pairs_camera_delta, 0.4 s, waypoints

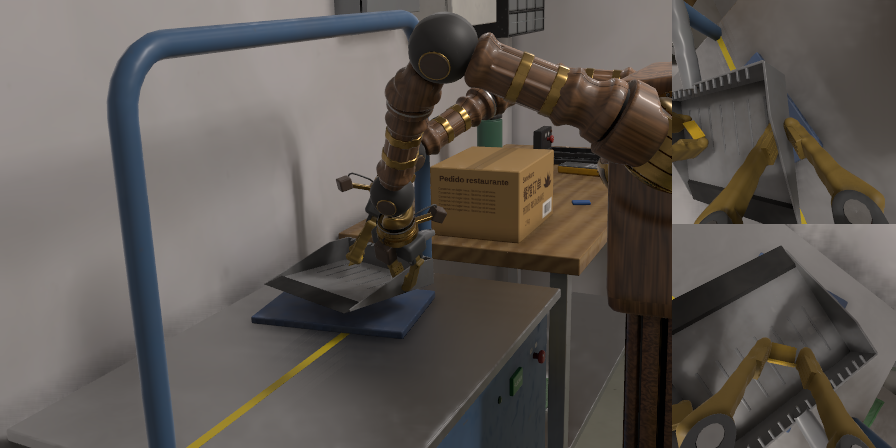R 41 52 1574, -42 86 30, 14 -26 95, 33. L 122 100 1467, 15 71 69, 71 41 -57, 3. Camera 581, -5 -96 -26

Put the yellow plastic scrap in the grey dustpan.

R: position x=+2 y=+19 z=+4 rotation rx=-0.1 ry=-0.5 rz=-0.4 grip=+17 | L: position x=+5 y=-2 z=+2 rotation rx=+0.7 ry=+0.9 rz=+0.4 grip=-3
